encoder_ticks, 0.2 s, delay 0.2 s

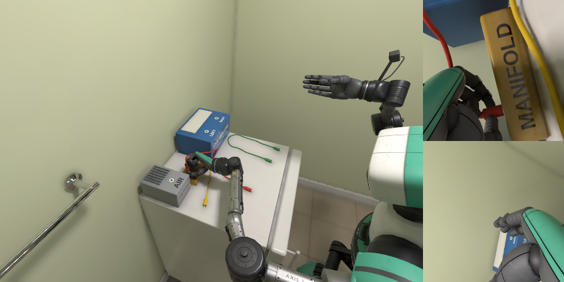R joints 104 72 -26 138 -116 89 -20, 454 -218 1262, 80 59 7, 58 -75 -32, 96, tips 15 -12 123, 21 106 124, 4 106 125, -13 107 122, -28 104 102. L joints 97 22 -85 80 7 -73 17, 763 127 903, 54 74 -41, -83 53 -13, 1, tips 14 -36 106, 18 -58 108, 6 -45 63, -10 -43 56, -22 -42 51. Torso joints 128. Base. Camera 293 526 1553, 49 -60 -63, -78 -63 -1
3236,2869,1752,3618,727,3065,1824,96,15,-12,123,21,106,124,4,106,125,-13,107,122,-28,104,102,3156,2303,1085,2954,2123,1213,2240,1,14,-36,106,18,-58,108,6,-45,63,-10,-43,56,-22,-42,51,128,0,0,2048

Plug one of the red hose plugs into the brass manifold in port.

3236,2869,1752,3618,727,3066,1824,96,15,-12,123,21,106,124,4,106,125,-13,107,122,-28,104,102,3158,2305,1086,2955,2124,1212,2235,0,21,-60,88,24,-33,90,6,-45,63,-10,-42,56,-22,-42,51,128,0,0,2048
